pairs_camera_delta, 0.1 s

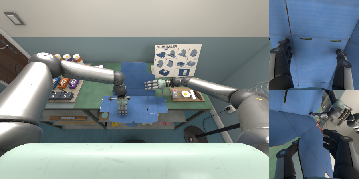R 98 -25 726, -97 14 20, -21 -5 -98, 54, tips 0 -39 145, 23 33 146, 0 33 146, -23 33 146. L -87 126 729, 1 56 83, 1 -83 56, 126, tips 0 75 145, 23 -74 147, 0 -74 147, -23 -74 147. Base. Head 0 54. Camera 683, 0 -58 -81

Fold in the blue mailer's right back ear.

R: position x=-1 y=+20 z=-28 rotation rx=+7.4 ry=+0.1 rz=-3.2 grip=-16 thumb thumb_x=+0 thumb_y=+7 thumb_z=+0 index index_x=+0 index_y=+0 index_z=+0 middle middle_x=+0 middle_y=+0 middle_z=+0 ring ring_x=+0 ring_y=+0 ring_z=+0 | L: position x=-2 y=+9 z=+7 rotation rx=-0.9 ry=-0.3 rz=-0.3 grip=-10 thumb thumb_x=+0 thumb_y=-9 thumb_z=+3 index index_x=+0 index_y=+1 index_z=+1 middle middle_x=+0 middle_y=+2 middle_z=+0 ring ring_x=+0 ring_y=+1 ring_z=+0 | base forward=+0 left=+0 turn_left=+0.0
